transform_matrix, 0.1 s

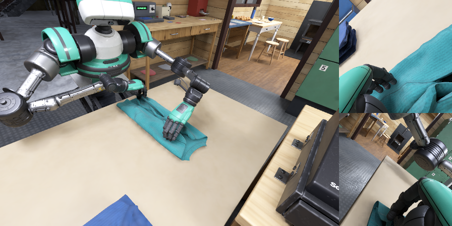R 294 52 836, 0 41 -91, -1 91 41, 0, tips 7 49 120, 20 49 123, 5 61 127, -13 52 122, -27 52 109. L 593 5 825, 0 -1 -100, 0 100 -1, 84, tips 15 3 125, 21 -97 125, 4 -96 125, -13 -96 122, -28 -97 106. Base. Camera 924 -430 1331, -51 61 -61, 71 69 9
right matrix: -1.000 -0.012 -0.003 0.294 -0.012 0.912 0.410 0.052 -0.003 0.410 -0.912 0.836; gripper: 0.000; thumb: 0.007 0.049 0.120; index: 0.020 0.049 0.123; middle: 0.005 0.061 0.127; ring: -0.013 0.052 0.122; little: -0.027 0.052 0.109
left matrix: -1.000 0.002 0.005 0.593 0.002 1.000 -0.008 0.005 -0.005 -0.008 -1.000 0.825; gripper: 0.084; thumb: 0.015 0.003 0.125; index: 0.021 -0.097 0.125; middle: 0.004 -0.096 0.125; ring: -0.013 -0.096 0.122; little: -0.028 -0.097 0.106
base: 0.000 0.000 0.000

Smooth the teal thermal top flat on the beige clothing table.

right matrix: -1.000 -0.012 -0.002 0.294 -0.012 0.912 0.409 0.056 -0.003 0.409 -0.912 0.836; thumb: 0.018 0.072 0.107; index: 0.020 0.037 0.117; middle: 0.005 0.047 0.121; ring: -0.013 0.051 0.122; little: -0.027 0.053 0.109
left gripper: 0.091; thumb: 0.015 0.006 0.125; index: 0.021 -0.100 0.125; middle: 0.004 -0.100 0.125; ring: -0.013 -0.100 0.122; little: -0.028 -0.100 0.105
